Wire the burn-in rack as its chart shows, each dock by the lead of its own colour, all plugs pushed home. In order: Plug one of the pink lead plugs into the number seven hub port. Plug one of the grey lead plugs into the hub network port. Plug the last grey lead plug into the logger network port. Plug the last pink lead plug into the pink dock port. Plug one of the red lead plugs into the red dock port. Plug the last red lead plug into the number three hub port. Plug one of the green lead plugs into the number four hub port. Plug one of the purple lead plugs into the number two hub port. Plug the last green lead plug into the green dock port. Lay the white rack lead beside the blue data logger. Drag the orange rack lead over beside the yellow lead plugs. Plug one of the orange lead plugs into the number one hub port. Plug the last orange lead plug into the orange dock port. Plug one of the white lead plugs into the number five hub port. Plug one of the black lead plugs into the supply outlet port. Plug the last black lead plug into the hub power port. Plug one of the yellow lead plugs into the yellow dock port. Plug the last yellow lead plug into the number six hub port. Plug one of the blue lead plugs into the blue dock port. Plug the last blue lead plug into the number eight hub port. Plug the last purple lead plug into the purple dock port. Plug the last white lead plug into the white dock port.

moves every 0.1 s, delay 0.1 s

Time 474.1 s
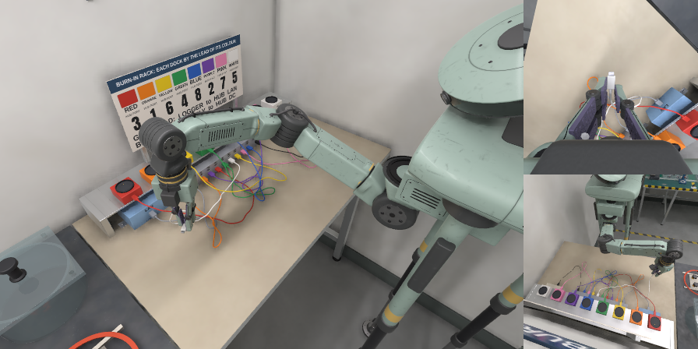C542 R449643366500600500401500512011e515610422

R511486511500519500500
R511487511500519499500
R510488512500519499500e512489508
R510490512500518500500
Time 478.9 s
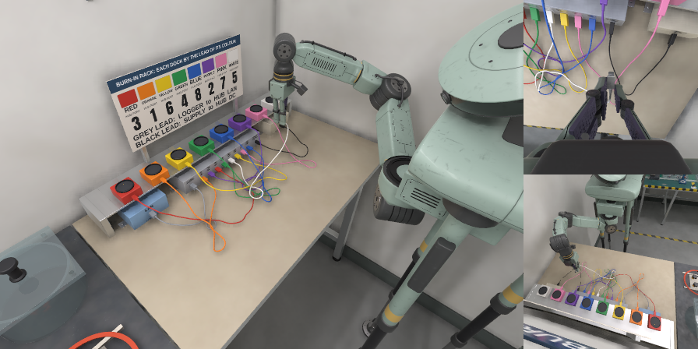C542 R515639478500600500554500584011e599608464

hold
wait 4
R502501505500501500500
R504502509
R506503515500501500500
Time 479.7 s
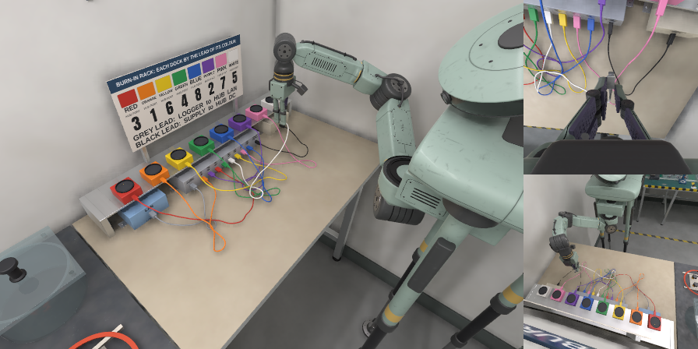C542 R516639479500600500554500584011e599609464

R507504518500502500500
R508505519e505502500
R508506519500502500500
R508506519
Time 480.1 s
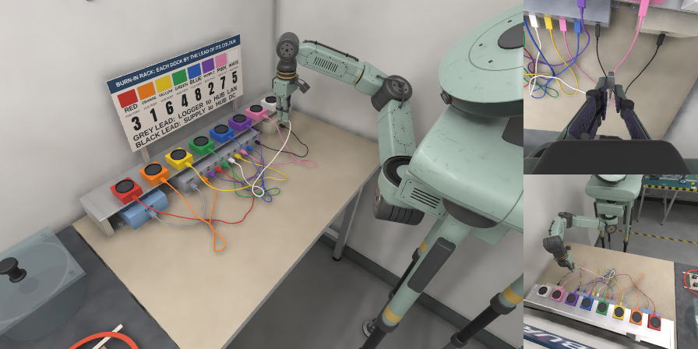C542 R519641487500600500556500583011e601610464

R508506519501501500500
R509505520501502500500
R509504519500502500500
R510504520500502500500e502501500
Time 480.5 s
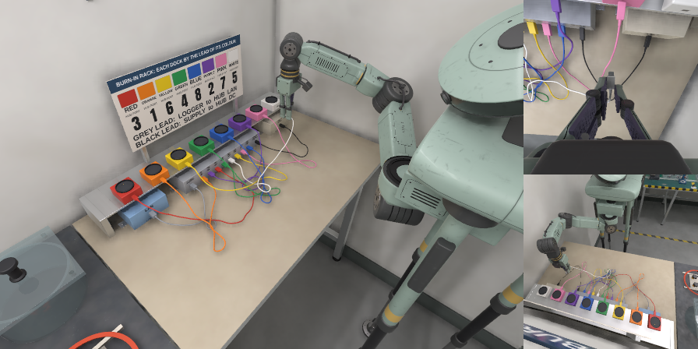C542 R522643495500600500558500581011e602612465

R509504521
R508504520501502500500
R507506520
R505507521
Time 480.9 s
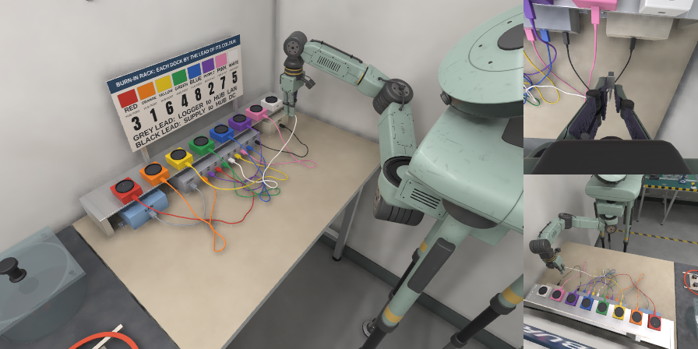C542 R526645503500600500560500580011e603613465

R503508520500501500500
R501508521500502500500
R499509521
R497510520e489502502
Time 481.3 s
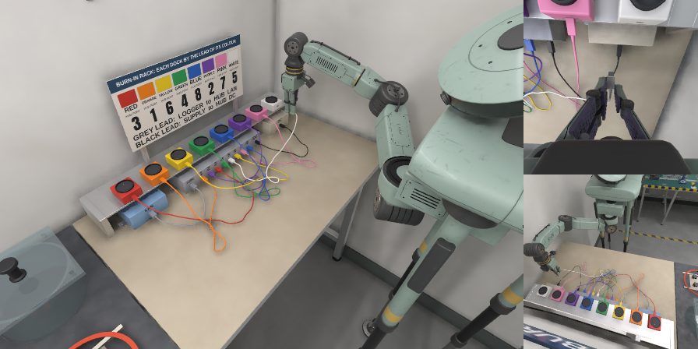C542 R527648512500600500562500579011e600616467

R497510519501501500500
R497509519
R496509519501501500500
R494508519
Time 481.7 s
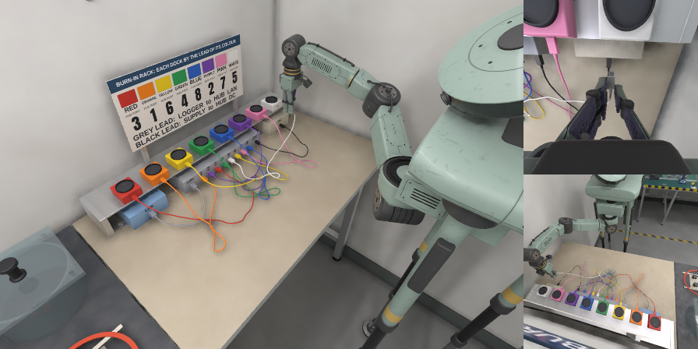C542 R526652520500600500563500578011e595617468

R492506519500501500500
R491504514
R492502509
R494500504
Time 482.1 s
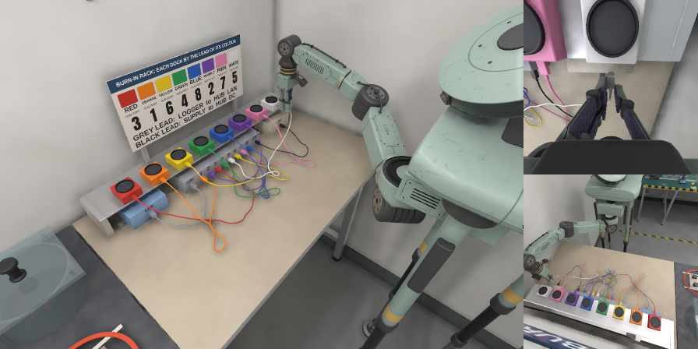C542 R523654527500600499563501577011e587619469

R497500502
R497500502
R497500503
R498500502
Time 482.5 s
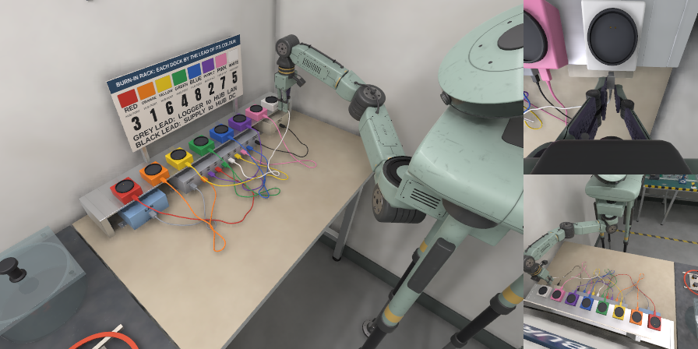C542 R521655529500600500563500577011e584619469

hold
hold
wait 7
R499500501
R498500501
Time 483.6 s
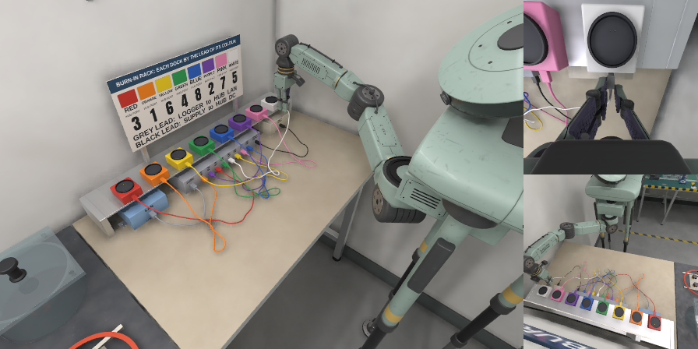C542 R521655529500600500563500577011e583620468

hold
hold
hold
R500500500
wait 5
R499500500
hold
R499499501
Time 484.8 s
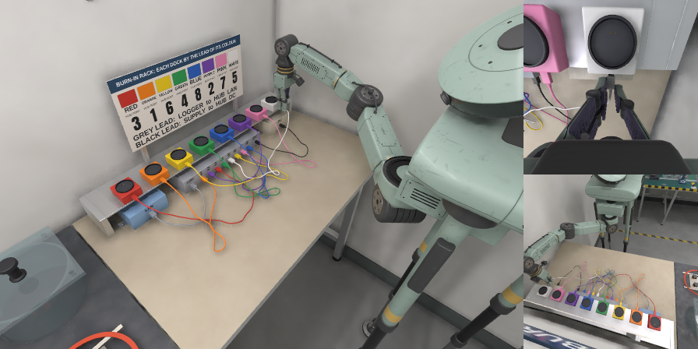C542 R521655529500600500563500577011e582619468

R498499501
R498499502
R498500502
hold
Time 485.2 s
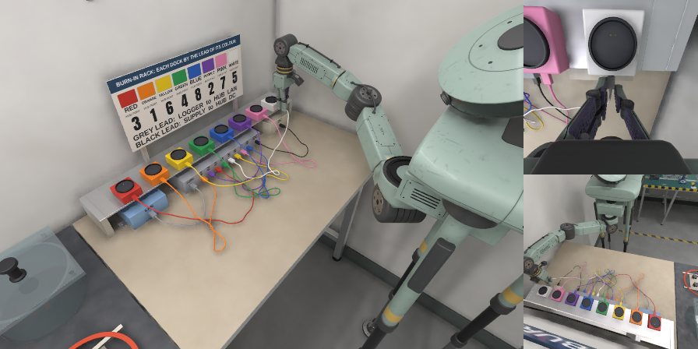C542 R520654529500600499563500577011e581619468

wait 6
R498500502
hold
R498500502
R498500502
hold
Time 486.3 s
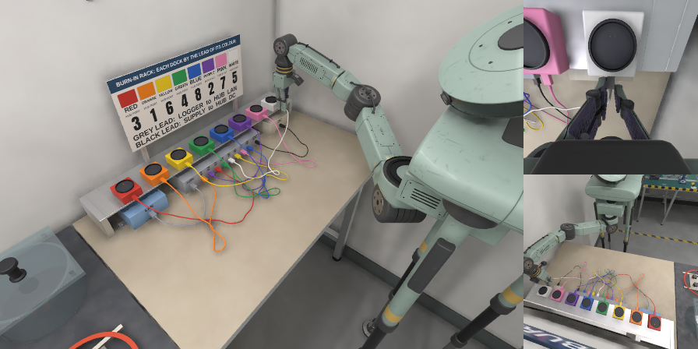C542 R520654530500600499563500577011e580620468

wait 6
R497500502
R496500503
R495500504
hold
